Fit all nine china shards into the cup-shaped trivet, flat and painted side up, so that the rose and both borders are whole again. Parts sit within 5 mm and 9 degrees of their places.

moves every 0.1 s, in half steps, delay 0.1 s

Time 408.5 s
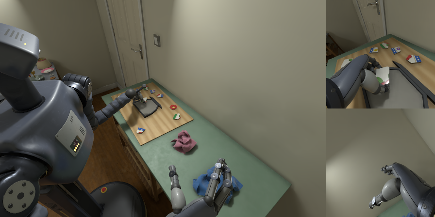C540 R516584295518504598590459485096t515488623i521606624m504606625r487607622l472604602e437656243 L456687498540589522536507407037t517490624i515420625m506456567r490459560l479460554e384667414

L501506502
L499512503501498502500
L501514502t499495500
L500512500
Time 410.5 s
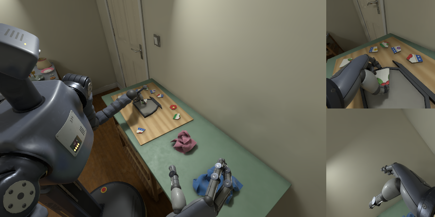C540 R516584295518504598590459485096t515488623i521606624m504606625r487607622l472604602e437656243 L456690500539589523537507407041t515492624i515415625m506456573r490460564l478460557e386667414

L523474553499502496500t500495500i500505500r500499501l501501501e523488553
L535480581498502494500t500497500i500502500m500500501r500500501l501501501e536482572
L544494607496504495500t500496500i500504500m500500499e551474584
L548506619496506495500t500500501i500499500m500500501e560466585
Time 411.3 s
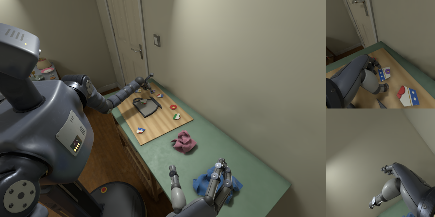C540 R516584295519504598590459485096t515488623i521606624m504606625r487607622l472604602e437656243 L471688535546588516532500405035t515488624i515418625m506457575r490460566l479461559e403657442

L507506514501500497500
hold
L499500498500500500500
L499500498
hold
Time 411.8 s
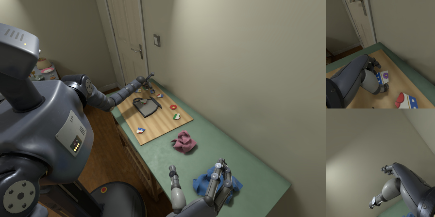C540 R516584295518504598590459485096t515488623i521606624m504606625r487607622l472604602e437656243 L472689538547587516532500405036t515488624i515418625m506457575r490460566l479461559e406655444

L500502500
L498510501
L496520499
L497522499500498500500
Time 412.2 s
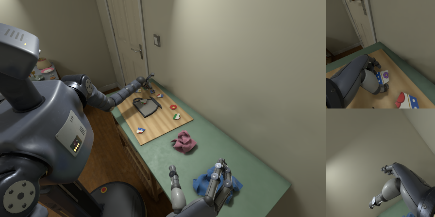C540 R516584295518504598590459485096t515488623i521606624m504606625r487607622l472604602e437656243 L472690538547587516532500405036t515488624i515418625m506457575r490460566l479461559e406655444

L499520498t500496500i500504500
L500516500t501495500m500500499r500500499
L500512500t500497500i500503500r500499500
Lt500496500i500503500
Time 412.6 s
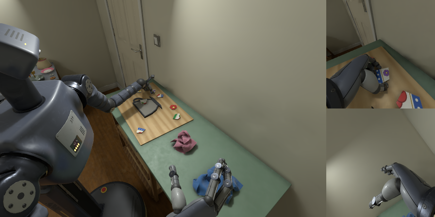C540 R516584295518504598590459485096t515488623i521606624m504606625r487607622l472604602e437656243 L472694538546587516533500406031t515485624i515421625m506457574r490460566l479461559e407655443

Lt500495500i501505500m500500497r500499498l500500498
L500504500r500500497
Lt499495500i500505500m500500497r500500497l500500497
Lm500500497r500500497
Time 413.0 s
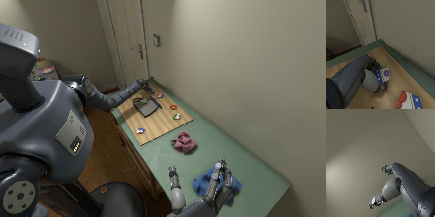C540 R515584295518504598590459485096t515488623i521606624m504606625r487607622l472604602e437656243 L472694538547587516533500406027t516483624i516424625m506456571r490459564l479461557e407655443

Lt499494499m500500497l500499498
L500502500i500505499r500499498
Ll500499499
L500500500
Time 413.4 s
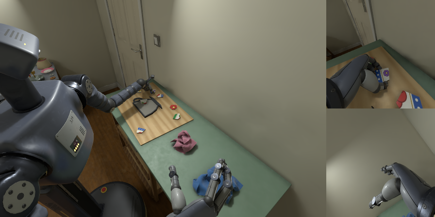C540 R516584295518504598590459485096t515488623i521606624m504606625r487607622l472604602e437656243 L472694538546587517533500406026t516482624i515425625m506456568r490459561l478460555e407655443

L500494500
L500486500
L498474501
L496468495
L486464479502496499500
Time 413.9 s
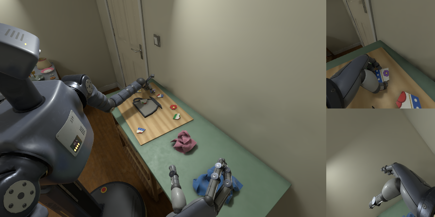C540 R516584295518504598590459485096t515488623i521606624m504606625r487607622l472604602e437656243 L471691538546587516533500406026t515482624i515425625m506456568r490459561l478460555e406655444

L475468460503492501500
L462476439503488501500
L451486422503486501500e453534438
L443496410505482502500e449534427
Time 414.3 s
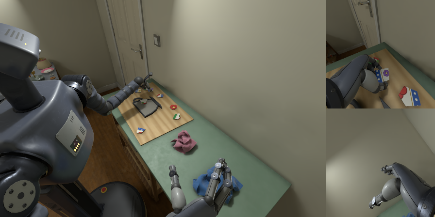C540 R516584295518504598590459485096t515488623i521606624m504606625r487607622l472604602e437656243 L467685530545587520538502408026t515482624i515425625m506456568r490459561l478460555e401659438

L441502406505482502500
L441508404503482503500
L442510408503482503500e447516421
L449512416503484503500t502495500m500500499r500500499e433500447
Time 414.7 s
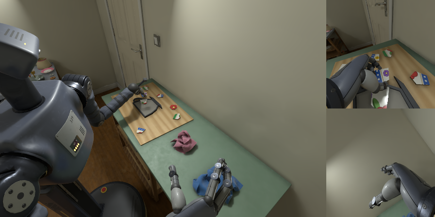C540 R516584295518504598590459485096t515488623i521606624m504606625r487607622l472604602e437656243 L454685511540587529550505414026t515482624i515425625m506456568r490459561l478460555e391666420

L456514431503486501500e430490470
L470512451501490502500e447488487
L484508472e469490496
L494504489500498500500t500494499e485496499
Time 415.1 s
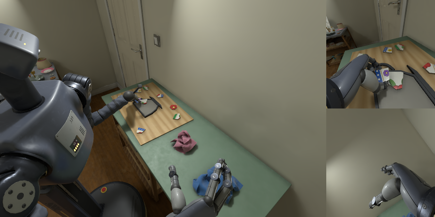C540 R515584295518504598590459485096t515488623i521606624m504606625r487607622l472604602e437656243 L444687496536587535558508419026t516482624i515425625m506456567r490459560l478460555e378665412

hold
hold
L500500500
hold
L501504502500502500500e493494509
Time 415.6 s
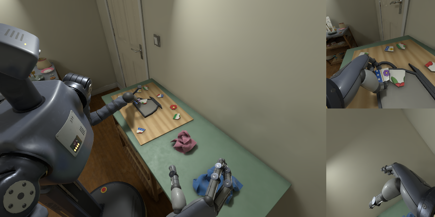C540 R516584295518504598590459485096t515488623i521606624m504606625r487607622l472604602e437656243 L444687495536587535559508420026t516482624i515425625m506456567r490459560l478460555e376665412

L501506502501504502500e484490516
L499508503e483488517
L501510502500502500500t499495499e488490513
L500512500e492494507
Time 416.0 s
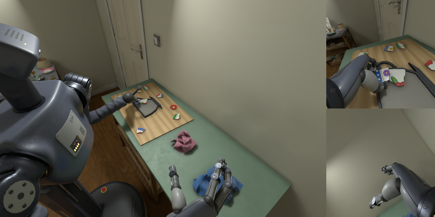C540 R516584295518504598590459485096t515488623i521606624m504606625r487607622l472604602e437656243 L444688495535587535558509419026t516482624i515425625m506456567r490459560l478460555e374663415

L500510500
L500506500
L498504501t500496500i500504500
Lt500499500i500501500
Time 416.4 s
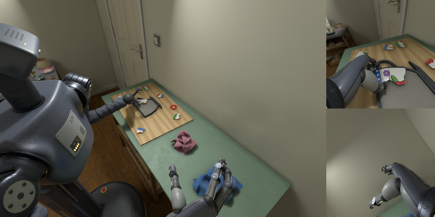C540 R516584295518504598590459485096t515488623i521606624m504606625r487607622l472604602e437656243 L444691495536587535557509419026t515482624i515425625m506456567r490459560l478460555e373662415

Lt500501500i500499500
Lt500502500i500498500
Lt500502500i500498500
hold
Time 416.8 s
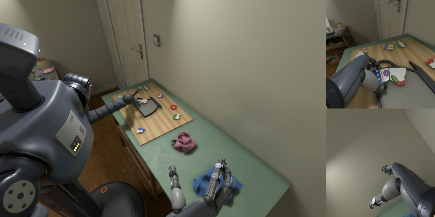C540 R516584295518504598590459485096t515488623i521606624m504606625r487607622l472604602e437656243 L443691495536587535557509419028t515483624i514423625m506456567r490459560l478460555e372662415

hold
Lt499502500
hold
L500492500497500497500t499502500
L501484502494500496500t499502500
L499476503492500494500t500501500m500500502r500500502l500500502
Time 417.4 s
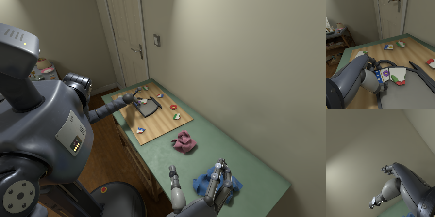C540 R516584295518504598590459485096t515488623i521606624m504606625r487607622l472604602e437656243 L443691495537587534557507418030t515485624i514422625m506456567r490459560l478460555e372662415

L501474502489500493500m500500505r500502503
L500482500m500500505r500502503
L500494500m500500504r500501503l500500502
hold
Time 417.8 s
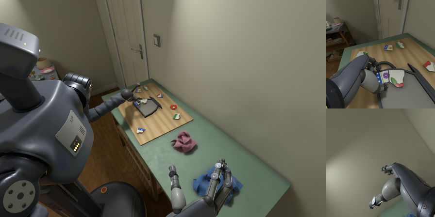C540 R516584295518504598590459485096t515488623i521606624m504606625r487607622l472604602e437656243 L444686495540587528558500418031t515486624i514422625m506457571r490460563l478460556e373662417

Lm500500502r500500502
Li501499500l501500501
Lt500503501i501495501m500500505r500500501l501501502
Lt500511501i503487501m499495522l500501501
Lt500519500i505482500m498472543l500501501
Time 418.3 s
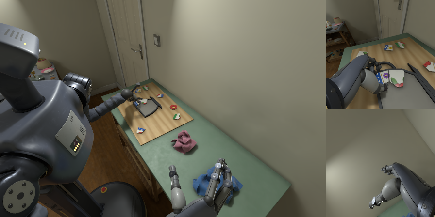C540 R516584295518504598590459485096t515488623i521606624m504606625r487607622l472604602e437656243 L444686496540587528558500418035t515488625i515418626m506457577r490460565l479460559e373662417

Lt500522498i506479498m499448543
Lt500516498i506485498m500445526
Lm502466506
Lm502484500
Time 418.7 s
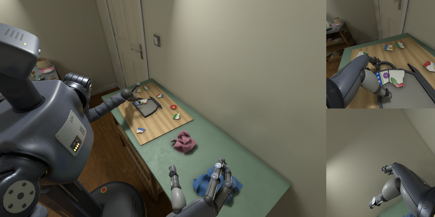C540 R516584295518504598590459485096t515488623i521606624m504606625r487607622l472604602e437656243 L444686495540587529558500418096t515511623i522395624m505403626r490460566l478461560e373662417

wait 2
Lm500499500
hold
Lt500492502i500504501m500504500
L500498500t500484502i500512501m500512500
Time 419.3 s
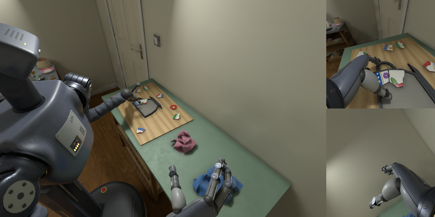C540 R516584295518504598590459485096t515488623i521606624m504606625r487607622l472604602e437656243 L444686495540587529558500418096t515512623i523396625m507394625r490460566l479461560e373662417

L501496502t500485501m500512500
L508492506499502503500t500490500i500507499m500512500
L521490512496506506500t500492499i500507499m500512500
L545490526491514512500t500496500i500509500m500511500e535490562
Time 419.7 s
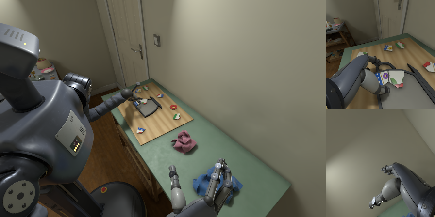C540 R515584295518504598590459485096t515488623i521606624m504606625r487607622l472604602e437656243 L444685496539588528557501418073t515496625i523408626m506407625r490460566l479461560e373662418

L570492541488520519500t500495500i501504500m500505500e557482588
L591496555486526526500t500496500i501504500m500504500e583474602
L607500562485532531500t500498500i500501500m500502500r500499500e600462605
L612504565486532532500t501484498i499508499m500509498r500499498l500500498e612452596
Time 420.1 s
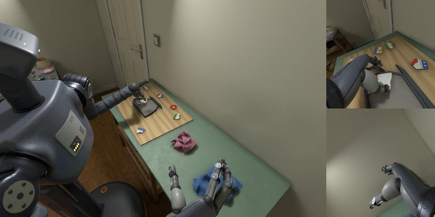C540 R515584295519504598590459485096t515488623i521606624m504606625r487607622l472604602e437656243 L458684504530594516545500411059t515490625i524415626m506417625r490460566l479461560e385658435

L610510561488532532500t500496500i500502500m500502500r500499500l501500500e617446580
L600514554491530529500t500502500m500498500r500500501
L582514545494524525500m500496501l500500501
L556512531498516518500
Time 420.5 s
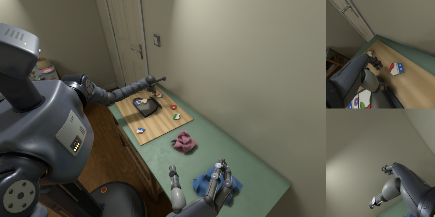C540 R516584295519504598590459485096t515488623i521606624m504606625r487607622l472604602e437656243 L480686516509600502523500403048t515484624i524419626m506421625r490460565l479461559e410647452

L533510516499510509500
L514506504
L504502501
hold
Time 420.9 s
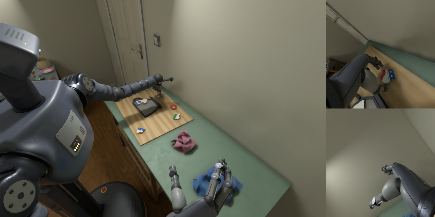C540 R516584295518504598590459485096t515488623i521606624m504606625r487607622l472604602e437656243 L488688521500600500515500401054t515488624i524419626m506419625r490460566l478461560e421643454

hold
hold
hold
L499510498
L500520500
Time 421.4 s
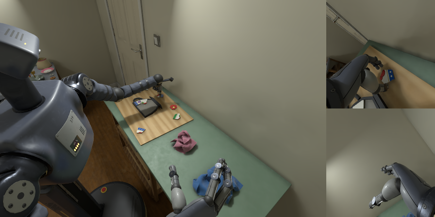C540 R516584295518504598590459485096t515488623i521606624m504606625r487607622l472604602e437656243 L488688521500600500515500401054t515488624i524419626m506419625r490460566l478461560e421643454

L500524500
L500520500t500497500i500503500m500503500
L500516500t500494500i500502500m500502500r500500499l500500499
L500510500t500496500i500503500m500503500r499500500l501500500
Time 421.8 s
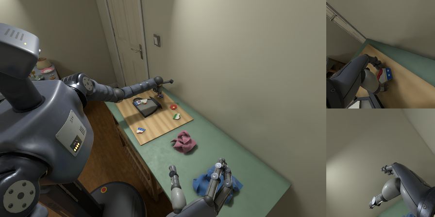C540 R516584295518504598590459485096t515488623i521606624m504606625r487607622l472604602e437656243 L488693521500600500515500401051t515486624i524420626m506420625r490460566l478461560e422644453

Lt500495500i500505500m500505500
Lt500496500i500505500m500505500r500500501
L500502500t500496500i500506500m500505500
Lt500499500i500502500m500501500
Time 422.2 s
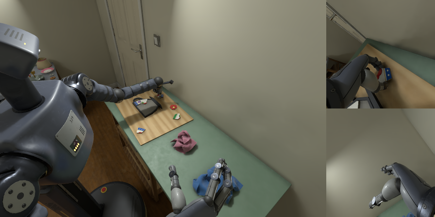C540 R516584295518504598590459485096t515488623i521606624m504606625r487607622l472604602e437656243 L488694521500600500515500401043t515482625i524424626m506424625r490460566l479461560e422644453

Lt500494499i499503499m500502499r500500498l500500498
Lr500500497l500500497
Lt501493499i499504499m500503499r500500497
Lr500500497l501500497
L500500500i500504500r500500497
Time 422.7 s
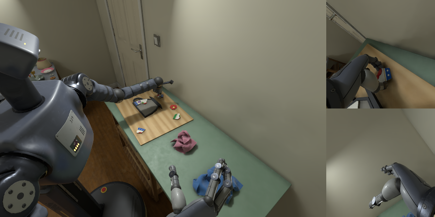C540 R516584295518504598590459485096t515488623i521606624m504606625r487607622l472604602e437656243 L488694521500600500515500401042t515481624i524425625m506425625r490460564l479461557e422644453

L500498500l500499498
L500492500
L500484500t500494499r500499498l500499499
L500472500501502502500
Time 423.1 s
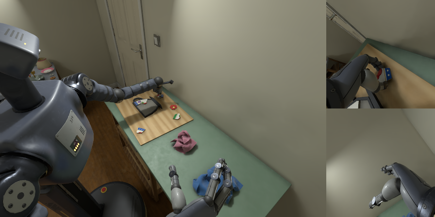C540 R516584295518504598590459485096t515488623i521606624m504606625r487607622l472604602e437656243 L488694521500600500515500401041t515481624i524425626m506425625r490460561l479460555e422644453

L497466499500504500500
L494464494500514500500
L485468488498526501500
L478476480498540501500
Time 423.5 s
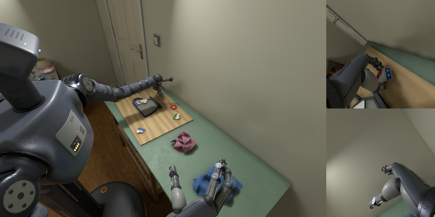C540 R516584295518504598590459485096t515488623i521606624m504606625r487607622l472604602e437656243 L488688520500600500513500401041t515481624i524425626m506425625r490459559l479460554e419643455

L472484476496552499500
L469492473496560499500
L469496471496564499500e413486512
L469500471496564501500
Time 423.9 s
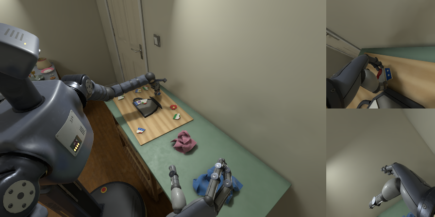C540 R516584295518504598590459485096t515488623i521606624m504606625r487607622l472604602e437656243 L483684516499600498480498402041t515481624i524425626m506425625r490459559l479460554e403643457

L469500471496564501500
L469500471496564501500
L469498471497566503500
L470498470497566503500
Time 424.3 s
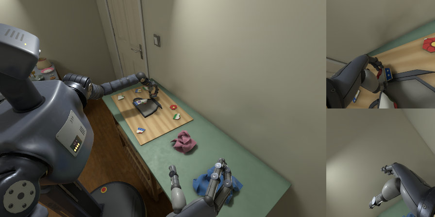C540 R516584295518504598590459485096t515488623i521606624m504606625r487607622l472604602e437656243 L475684509497600496433495426041t515481624i524425626m506425625r490459559l479460554e387639458

L470500468497564503500
L470500468497564503500
L468500469498566505500
L468500469499566504500
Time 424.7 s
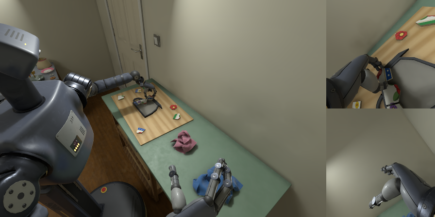C540 R516584295518504598590459485096t515488623i521606624m504606625r487607622l472604602e437656243 L468683502492600497406492466041t515481624i524425626m506425625r490459559l479460554e379633459

L468502469499564504500
L470502468499564504500
L469502466499566504500
L467506467499566504500
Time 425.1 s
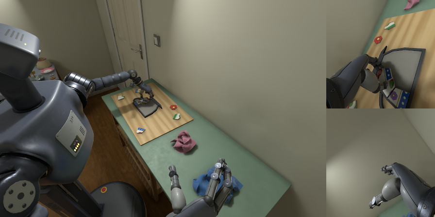C540 R516584295518504598590459485096t515488623i521606624m504606625r487607622l472604602e437656243 L461684495489599502402489514041t515481624i524425626m506425625r490459559l479460554e376630460

L468510469501564504500
L473512471501556504500
L477512476501548504500
L484510484501532502500
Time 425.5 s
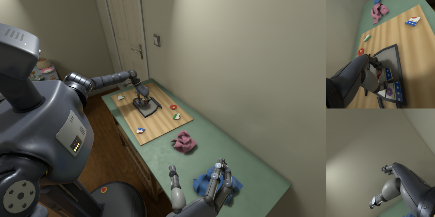C540 R516584295518504598590459485096t515488623i521606624m504606625r487607622l472604602e437656243 L455685489488599508418486556041t515481624i524425626m506425625r490459559l479460554e376628461

L490506491500518500500
hold
hold
hold
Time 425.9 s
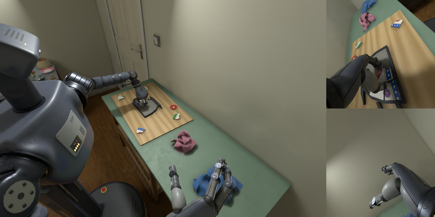C540 R516584295518504598590459485096t515488623i521606624m504606625r487607622l472604602e437656243 L453687487489599511429485569041t515481624i524425626m506425625r490459559l479460554e376628462

L500502500498500505500
L499504503496500508500
L499508503
L500510500498500501500
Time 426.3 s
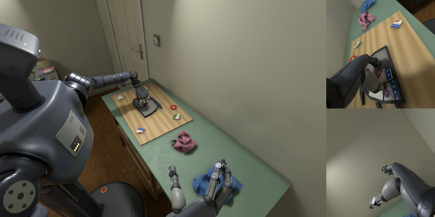C540 R515584295518504598590459485096t515488623i521606624m504606625r487607622l472604602e437656243 L452687487487599509429484569041t515481624i524425626m506425625r490459559l479460554e377627463

L499510498
L500508500
L498506501
L498504501t501495500i499503500m500502500r500499500
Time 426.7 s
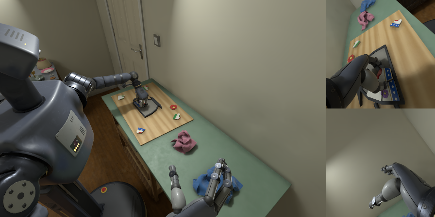C540 R516584295518504598590459485096t515488623i521606624m504606625r487607622l472604602e437656243 L452689487486599508430484569041t515481624i524425626m506425625r490459559l479460554e378628462

Lt500498500i500501500m500501500r500499500
Lt500501500i500499500m500499500r500501500
Lt500502500i500498500m500498500r500501500
Lt500503500i500497500m500497500
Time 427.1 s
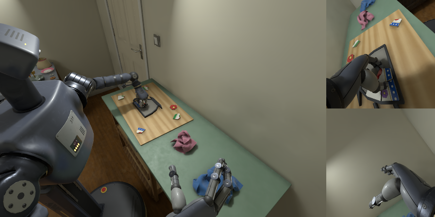C540 R516584295518504598590459485096t515488623i521606624m504606625r487607622l472604602e437656243 L452690487486599508429484569042t515482625i524424626m506425625r491458559l479460554e378628462

Li500497500r500500501l500500501
Lm500499500r500500502l500500502
Lr500501503l500500503
Li500500499r500501503
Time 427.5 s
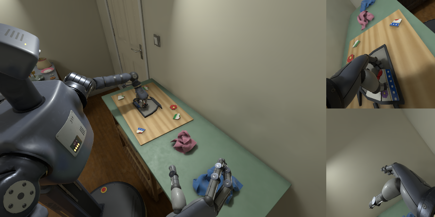C540 R516584295518504598590459485096t515488623i521606624m504606625r487607622l472604602e437656243 L452690487486599508429484569048t515485625i524421626m506422625r491459561l479460555e378628462

L498500501l500500502
L497500503r500500502
L497500503l500500501
Lr499499502l501501502
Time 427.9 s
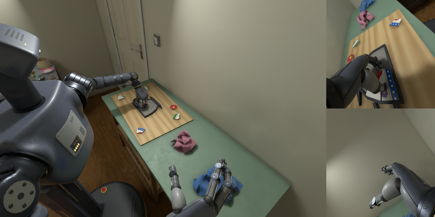C540 R516584295518504598590459485096t515488623i521606624m504606625r487607622l472604602e437656243 L452690487486599508430484569049t515485625i524421625m506422625r491460564l478460558e378628462

L498496501
L498490501500498500500l500501501
L500482506500494500500
L500476513500488500500t500504500i500496501m500495500
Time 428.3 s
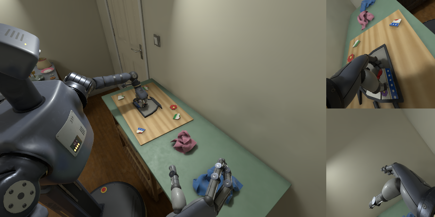C540 R516584295518504598590459485096t515488623i521606624m504606625r487607622l472604602e437656243 L451689487486599508429484569049t515485625i524421625m506422625r490460566l479461560e377628462

L502476529499474498500t500509500i500491501m500490500
L501478546499458498500e494494500
L502484559499444496500m500495500
L502490567499438496500
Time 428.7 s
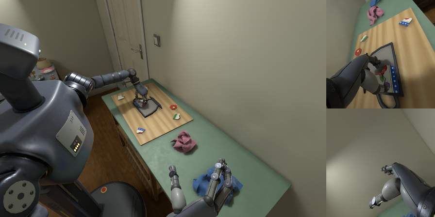C540 R516584295518504598590459485096t515488623i521606624m504606625r487607622l472604602e437656243 L452684493486599505417485554064t515492625i524413626m506413625r490460566l478461560e376627462

L503496569501434496500
L504498571501432496500
L504500571502432495500
L503500569502434495500
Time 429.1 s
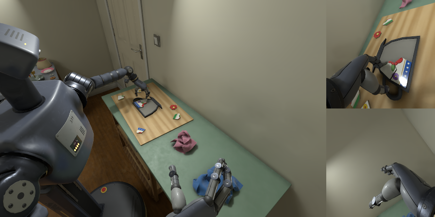C540 R516584295518504598590459485096t515488623i521606624m504606625r487607622l472604602e437656243 L452683508488599498401489509067t515494625i524412626m506412625r490460566l478461560e376628461

L501500570502434495500e503498503
L501500570505432496500
L503500569506432498500
L505500568506434498500
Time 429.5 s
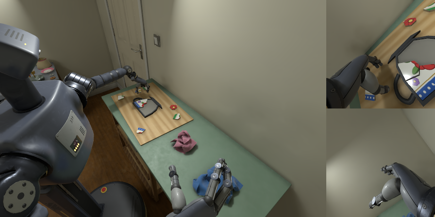C540 R516584295518504598590459485096t515488623i521606624m504606625r487607622l472604602e437656243 L453683523494600494409492460067t515494625i524412626m506412625r490460566l478461560e377628462

L505502568506434498500
L503504569506432498500
L503508569506432498500
L504514566506434500500
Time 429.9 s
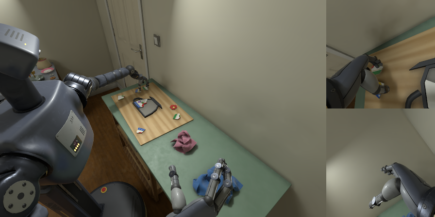C540 R516584295518504598590459485096t515488623i521606624m504606625r487607622l472604602e437656243 L454684538499600495439495421067t515494625i524412626m506412625r490460566l478461560e383628464

L506518559506442500500
L505518549506450500500
L501512534505466502500
L500506519503482503500
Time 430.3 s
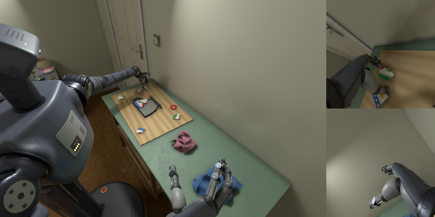C540 R516584295519504598590459485096t515488623i521606624m504606625r487607622l472604602e437656243 L455687551501600498479499402067t515494625i524412626m506412625r490460566l478461560e396628467

L501502508503492501500
hold
L500500500500500500500
hold
